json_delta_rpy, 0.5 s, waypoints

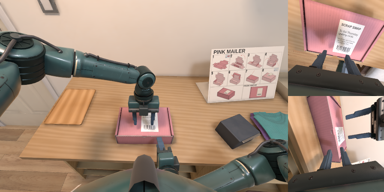R 360 -61 84, 94 8 -34, 34 3 94, 26. L 437 1 124, -13 0 -99, -1 -100 0, 58. Base. Head 0 45. Camera 110 0 597, 71 0 -70, 0 -100 0

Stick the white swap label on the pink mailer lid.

{"right": {"position": {"x": -7.8, "y": -109.3, "z": 39.0}, "rotation": {"roll": 0.1, "pitch": 0.2, "yaw": 14.1}, "grip": 0.54}, "left": {"position": {"x": 3.0, "y": 98.2, "z": 42.7}, "grip": 0.64}, "base": {"forward": 0.1, "left": 0.0, "turn_left": 0.0}}
